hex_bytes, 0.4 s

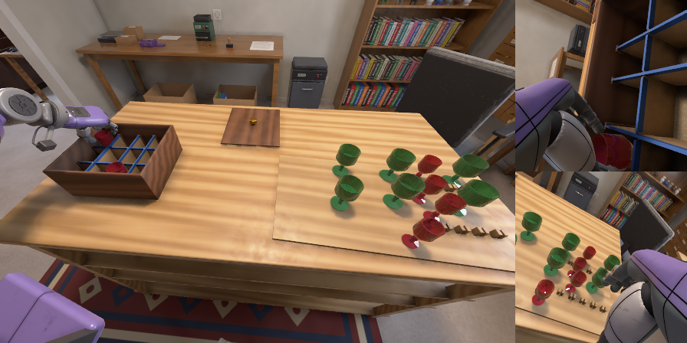R 404 167 39, 0 100 0, 34 0 94, 96, tips 15 -12 123, 21 106 124, 4 106 125, -13 107 122. L -493 368 487, -37 85 36, -68 1 -73, 29, tips 14 -17 125, 15 -76 126, 6 -45 63, -11 -43 56. Base. Head 20 48. Camera 457, 0 74 67, 100 0 0

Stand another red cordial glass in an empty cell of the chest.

800800800800800800000800800800800800800800800800800800800800800800800800800B608067F380080080080080080E86D80E81485B800800800800800
